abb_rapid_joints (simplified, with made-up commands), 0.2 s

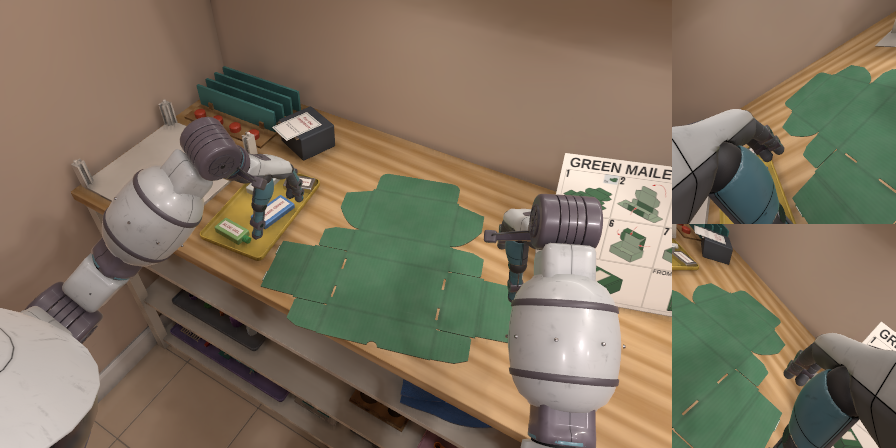R joints 76 27 -25 88 45 -89 -1, 861 -207 964, -5 -2 -100, 90 44 -5, 113, tips 22 -8 153, 30 124 155, 6 125 154. L joints 63 33 -17 111 33 -100 28, 750 258 970, -5 -4 -100, -100 -1 5, 113, tips 22 9 153, 30 -124 154, 6 -125 154. Torso joints 438. Base. Camera 156 -316 1770, 56 40 -72, 55 -84 -4
T_ROB_R: MoveAbsJ [75.8,26.9,-24.6,88.3,44.9,-88.7,-0.7], v10, fine, tool0;
T_ROB_R: g_MoveTo 112.7;
T_ROB_R: Set_thumb [21.7,-8.5,153.4];
T_ROB_R: Set_index [29.8,124.4,154.7];
T_ROB_R: Set_middle [5.9,124.9,154.4];
T_ROB_L: MoveAbsJ [63.1,32.9,-17.5,111.3,33.4,-99.7,28.2], v10, fine, tool0;
T_ROB_L: g_MoveTo 113.2;
T_ROB_L: Set_thumb [21.8,8.8,153.0];
T_ROB_L: Set_index [29.8,-124.5,154.3];
T_ROB_L: Set_middle [5.8,-125.1,154.4];
Set_torso [437.6];
Set_base [0.0,0.0,0.0];

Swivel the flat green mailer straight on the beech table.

T_ROB_R: MoveAbsJ [78.4,24.2,-27.4,79.5,42.1,-87.2,-1.8], v300, fine, tool0;
T_ROB_R: g_MoveTo 111.0;
T_ROB_R: Set_thumb [20.7,-8.5,153.4];
T_ROB_R: Set_index [29.8,123.2,154.9];
T_ROB_R: Set_middle [5.8,123.8,154.4];
T_ROB_L: MoveAbsJ [63.4,31.5,-19.6,107.2,28.8,-101.8,32.3], v200, fine, tool0;
T_ROB_L: g_MoveTo 112.6;
T_ROB_L: Set_thumb [21.7,8.1,153.0];
T_ROB_L: Set_index [29.9,-124.6,154.2];
T_ROB_L: Set_middle [5.8,-124.1,154.4];
Set_base [0.1,0.1,0.0];
